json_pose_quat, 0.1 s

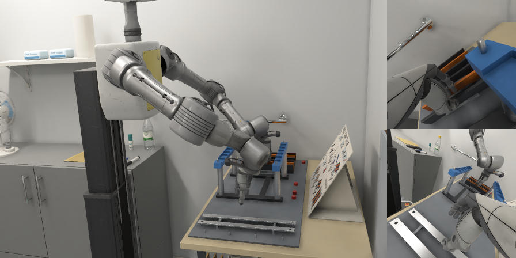R 445 -101 109, -18 0 -98, -13 99 2, 59, tips 12 13 134, 25 89 135, 7 89 135, -12 89 131. L 531 430 72, 0 0 -100, -11 -99 -1, 16, tips 16 -34 134, 25 -67 136, 7 -67 136, -11 -68 132. Base. Camera 578 -1435 687, -21 95 -23, 98 20 -6
{"right": {"position": [0.445, -0.101, 0.109], "rotation": [0.092, 0.065, -0.994, -0.004], "gripper": 0.059, "thumb": [0.012, 0.013, 0.134], "index": [0.025, 0.089, 0.135], "middle": [0.007, 0.089, 0.135], "ring": [-0.012, 0.089, 0.131]}, "left": {"position": [0.531, 0.430, 0.072], "rotation": [0.003, -0.998, 0.055, -0.001], "gripper": 0.016, "thumb": [0.016, -0.034, 0.134], "index": [0.025, -0.067, 0.136], "middle": [0.007, -0.067, 0.136], "ring": [-0.011, -0.068, 0.132]}, "base": [0.000, 0.000, 0.000]}

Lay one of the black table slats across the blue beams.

{"right": {"gripper": 0.061, "thumb": [0.012, 0.009, 0.134], "index": [0.023, 0.094, 0.136], "middle": [0.006, 0.080, 0.131], "ring": [-0.012, 0.084, 0.130]}}
